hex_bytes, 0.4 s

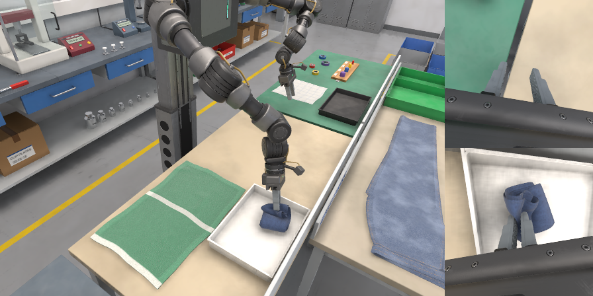R 213 787 702, 10 88 -47, -36 -41 -84, 8. L 374 717 1384, 30 94 -16, -47 0 -88, 40. Base. Camera 1692, 2 61 79, 100 -3 0

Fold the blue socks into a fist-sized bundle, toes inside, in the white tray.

7E77D5862800800800D0C800800800800800800A32800800800
